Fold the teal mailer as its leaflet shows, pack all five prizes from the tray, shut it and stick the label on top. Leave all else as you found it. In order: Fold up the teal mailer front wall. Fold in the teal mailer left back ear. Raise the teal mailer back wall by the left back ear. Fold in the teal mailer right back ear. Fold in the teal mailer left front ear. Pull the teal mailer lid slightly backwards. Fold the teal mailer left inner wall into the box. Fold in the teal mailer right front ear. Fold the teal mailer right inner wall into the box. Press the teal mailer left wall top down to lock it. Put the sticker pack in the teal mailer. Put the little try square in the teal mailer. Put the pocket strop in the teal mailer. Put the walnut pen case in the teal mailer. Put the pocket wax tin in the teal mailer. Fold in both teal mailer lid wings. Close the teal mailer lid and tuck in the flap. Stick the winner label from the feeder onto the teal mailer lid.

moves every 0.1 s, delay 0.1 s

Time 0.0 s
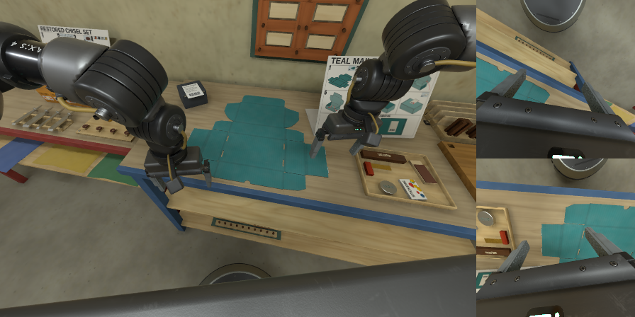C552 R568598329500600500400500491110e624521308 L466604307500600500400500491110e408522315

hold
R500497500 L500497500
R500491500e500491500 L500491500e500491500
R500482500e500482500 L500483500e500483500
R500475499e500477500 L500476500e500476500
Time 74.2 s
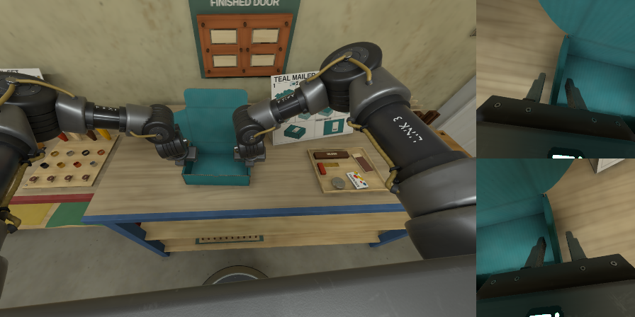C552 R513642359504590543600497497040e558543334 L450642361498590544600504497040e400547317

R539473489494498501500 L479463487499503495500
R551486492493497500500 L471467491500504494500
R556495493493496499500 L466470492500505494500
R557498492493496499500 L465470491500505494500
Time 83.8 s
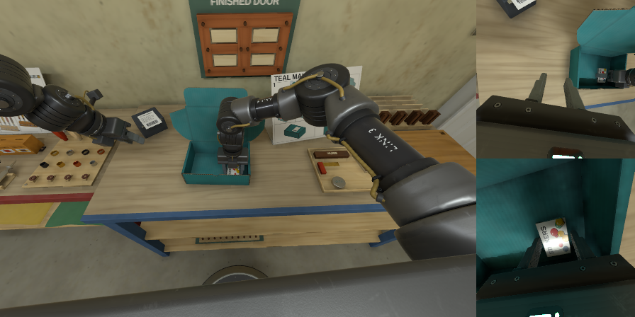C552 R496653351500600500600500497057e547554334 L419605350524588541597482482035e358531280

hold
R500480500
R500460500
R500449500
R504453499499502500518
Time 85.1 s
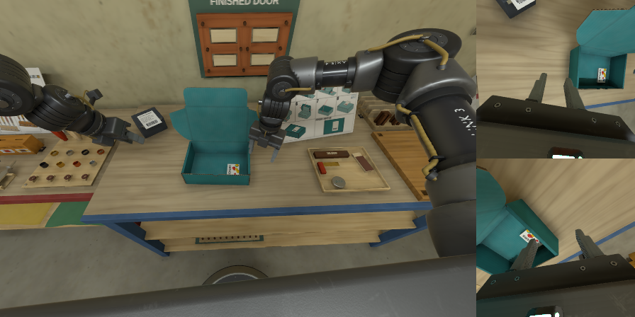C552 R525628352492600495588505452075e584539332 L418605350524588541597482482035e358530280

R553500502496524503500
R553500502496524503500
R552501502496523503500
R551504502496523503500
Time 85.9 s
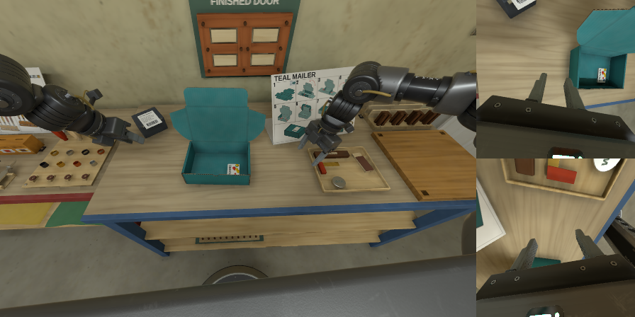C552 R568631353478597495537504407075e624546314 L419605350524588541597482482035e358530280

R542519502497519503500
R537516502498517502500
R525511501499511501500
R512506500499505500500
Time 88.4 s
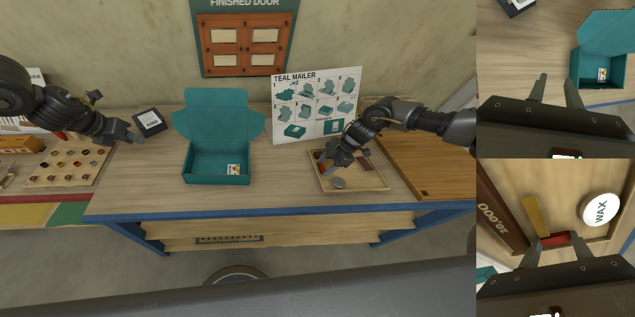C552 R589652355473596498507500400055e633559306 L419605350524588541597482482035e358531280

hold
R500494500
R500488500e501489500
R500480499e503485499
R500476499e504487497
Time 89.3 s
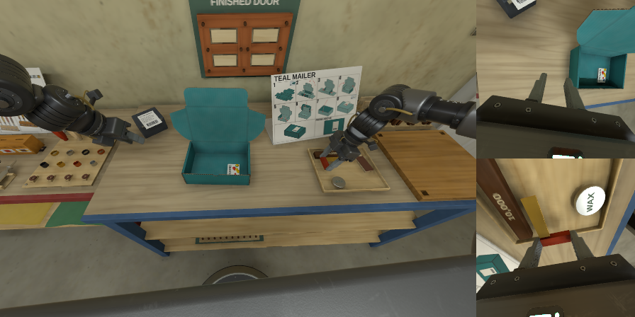C552 R589643355473596498507500400055e634553305 L419605350524588541597482482035e358531280

hold
R478490500
R456480501500501500500
R444474502
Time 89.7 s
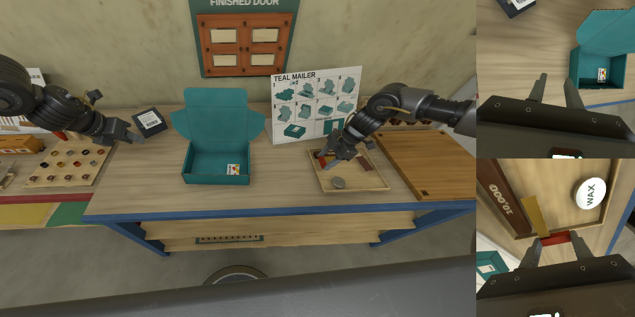C552 R580639355472596499506500400055e631552308 L418604350524588541597482482035e357531280

R445475502
R444478502500501500500e473489523
R445482502e470490524
R444487502500501501500e464494523
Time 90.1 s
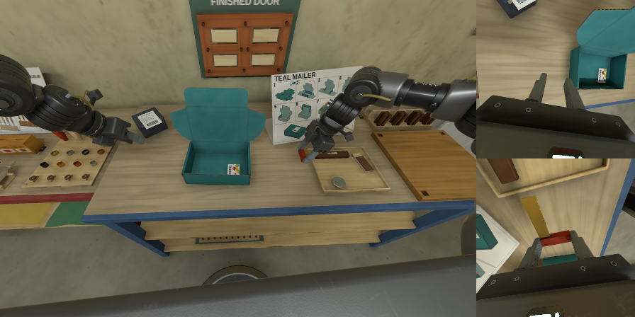C552 R560631356473596499505500400055e624549315 L419605350524588541597482482035e358531280

R443492502
R441496502500501500500
R441498502500502500500
R442500502
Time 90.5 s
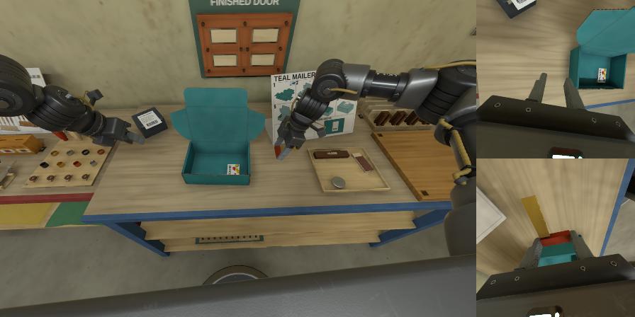C552 R536628357473596499503500400055e608548325 L419605350524588541597482482035e358531280

R442499502500501501500e452499517
R442499502500501500500
R441500502
R441501501500501500500
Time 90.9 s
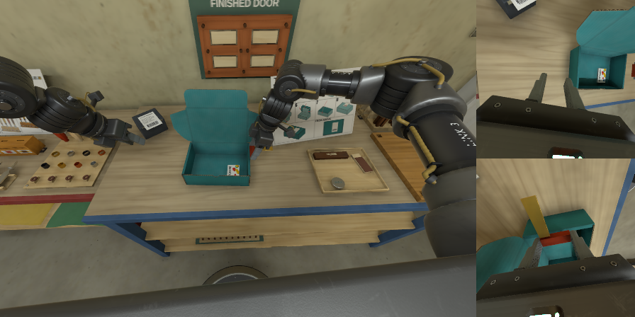C552 R511629358473596499501499400055e587549333 L418606350524588541597482482035e358531280

R441499502501502501500
R442499502
R442499502501501500500
R443500502500501500500
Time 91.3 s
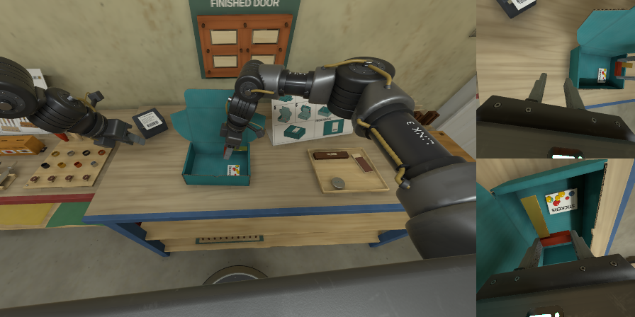C552 R487629359472596500500500400055e564551335 L419606350524588541597482482035e358531280

R443500502500502500500
R444503502
R449505502
R468504501
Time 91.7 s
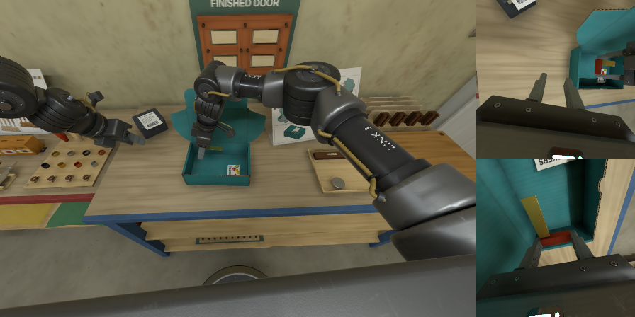C552 R461630360473596500498499400055e531552329 L419606350524588541597482482035e358531280

R488501501
R500500501501501501500
hold
hold
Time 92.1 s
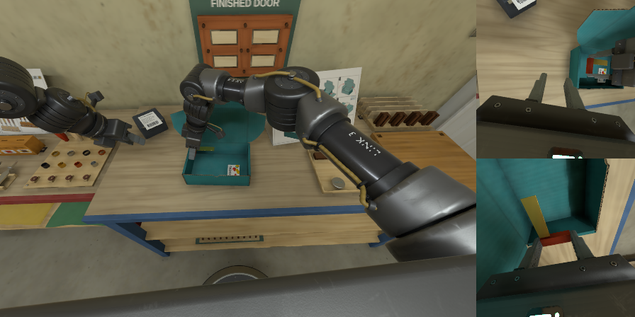C552 R457631360472596501497500400055e528552328 L418606350524588541597482482035e358531280

hold
R500518500500500499507
R500536500
R501546500500500500500
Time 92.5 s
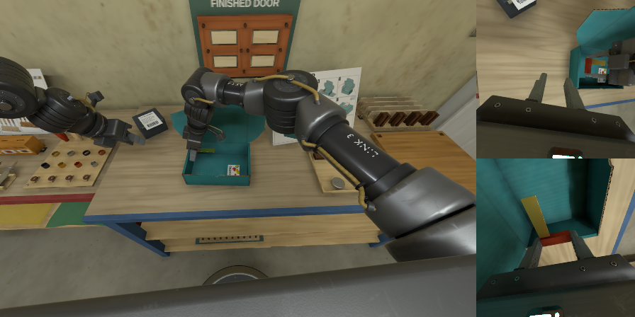C552 R458636360473596501497500400055e527554328 L419606350524588541597482482035e358531280

R500543501
R500533500
R500521499
R500511499
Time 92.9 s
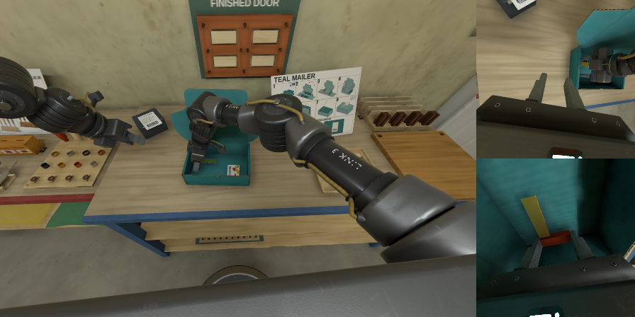C552 R458652360473596501497500400055e524565325 L419606350524588541597482482035e358531280

R500505500500500500510
R500502500
hold
hold
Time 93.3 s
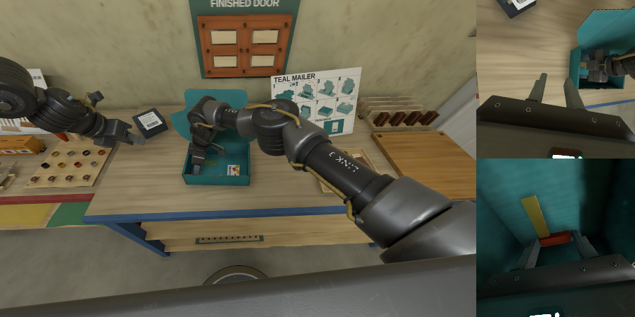C552 R457654360473596501497500400066e523567324 L419606350524588541597482482035e358531280

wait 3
R501500500
hold
R501500500
hold
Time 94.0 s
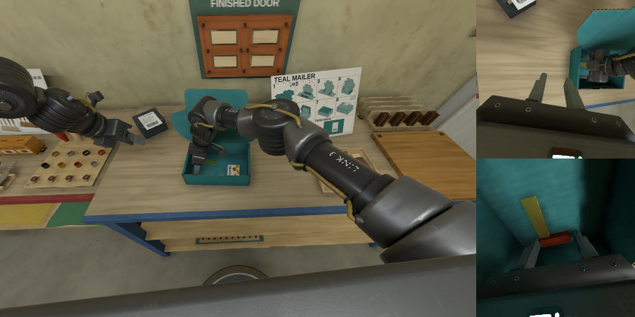C552 R458654360473596501497500400065e523567324 L419606350524588541597482482035e358531280

hold
hold
R500478500
R501457500500500500481
R504447500
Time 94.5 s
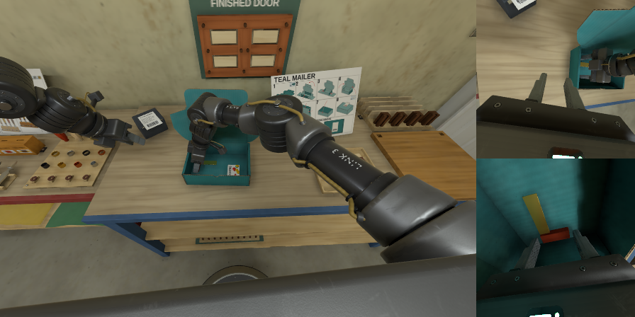C552 R458648360472596501497500400065e524566325 L419606350525588541597482482035e358531280

R510451500499502500500
R526464501499506499500e533475514
R544478502498510498500
R556491503497512498500
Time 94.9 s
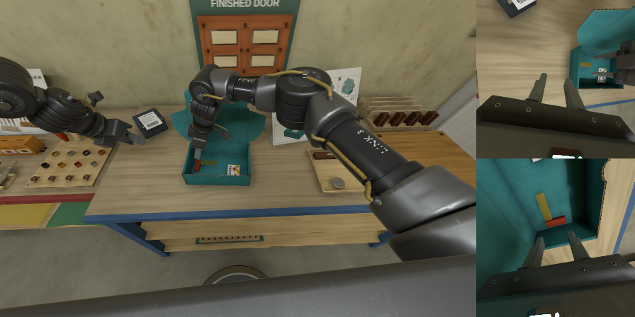C552 R465631361474596502491500400046e534553330 L419606350525588541597482482035e358531280

R560496503497512498500
R560500502498512498500e556492508
R559500502498513497500e552491505
R558500501497513497500e550494502
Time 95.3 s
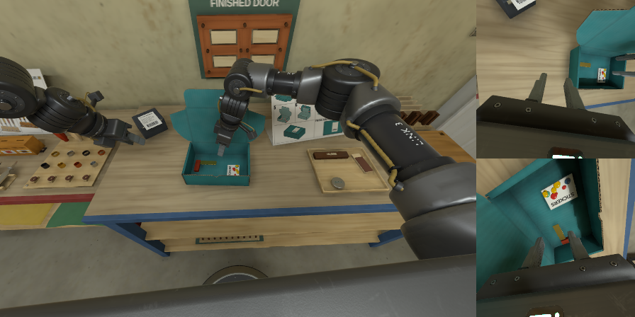C552 R489629362476597504474498404046e557551335 L418606350524588541597482482035e358531280

R558501502497513498500e549493498
R558500503498512498500e548489496
R557500502498512498500e544492493
R558500501498513497500
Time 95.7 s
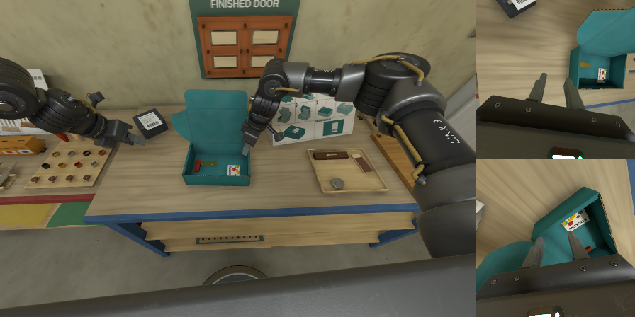C552 R516630363481598505454496411046e583548333 L419607350525588541597482482035e358532280

R557500501498513497500
R558499503498512498500
R558501502497512498500e538491486
R558501502497513497500e536487485
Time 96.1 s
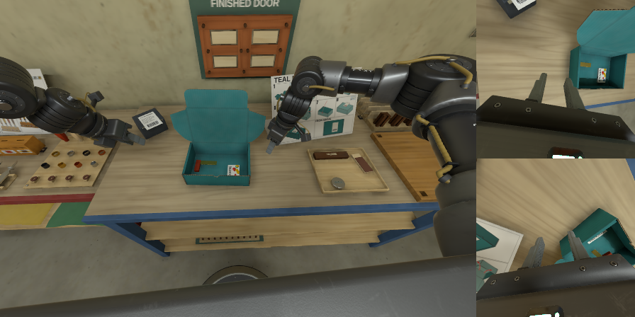C552 R537629363484599506440495420046e597547330 L419606350525588541597482482035e358531280

R557499502498513497500e533491484
R558499502498512497500e533497483
R558499502498513498500e534499481
R558500502498513498500e531498481
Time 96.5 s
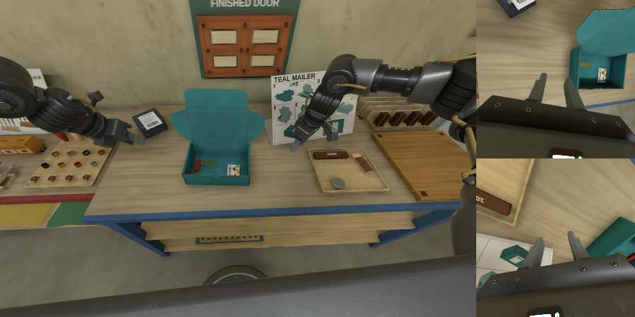C552 R561629364489599505427495432046e611544323 L419606350525588541597482482035e358531280

R558501502498513497500e526494482
R558500502498512497500e522490483
R557500502498512497500
R557500502499513498500
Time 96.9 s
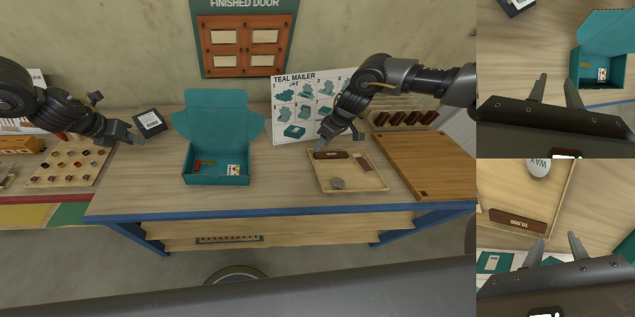C552 R586629365493600504415496447046e622541315 L418606350524588541597482482035e358531280

R557503502498513498500
R556508502498512497500
R553512502498511497500
R550516501499511498500e507507494
